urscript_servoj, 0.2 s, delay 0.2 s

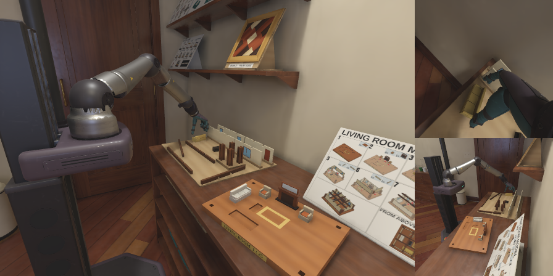R joints -47 73 -16 52 -9 24 39, 641 454 74, 0 0 -100, 96 26 0, 96, tips 15 -11 123, 24 103 125, 6 105 126, -10 40 66, -21 39 59. Torso joints 695. Base. Camera 71 -690 460, 46 83 -32, 88 -48 2
servoj([-0.8282, 1.2751, -0.2718, 0.8998, -0.1577, 0.4127, 0.6838])
rq_move(0)
set_thumb([0.015, -0.011, 0.123])
set_index([0.024, 0.103, 0.125])
set_middle([0.006, 0.105, 0.126])
set_ring([-0.010, 0.040, 0.066])
set_little([-0.021, 0.039, 0.059])
set_torso([0.695])
set_base([0.000, 0.000, 0.0000])

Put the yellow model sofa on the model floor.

servoj([-0.8324, 1.3160, -0.2806, 0.8816, -0.1564, 0.3937, 0.7006])
set_thumb([0.015, -0.011, 0.124])
set_index([0.024, 0.104, 0.125])
